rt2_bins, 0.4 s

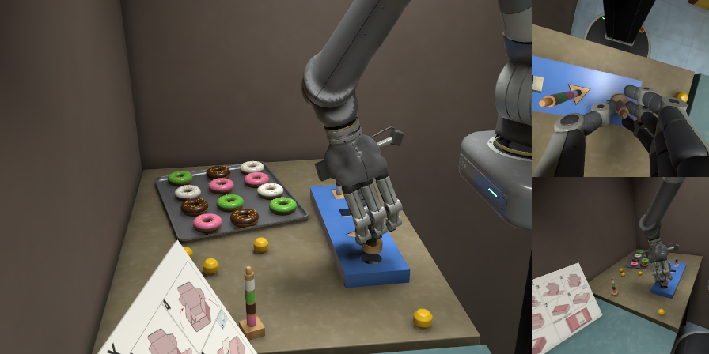R 359 34 99, -28 4 -96, -17 98 9, 11, tips 0 -17 175, 30 14 177, 0 18 178, -30 14 177. Camera 621 985 629, -7 -91 -40, -100 9 -3

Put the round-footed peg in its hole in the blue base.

0 128 128 123 130 129 128 255 128 128 128 128 128 128 128 128 128 128 128 128
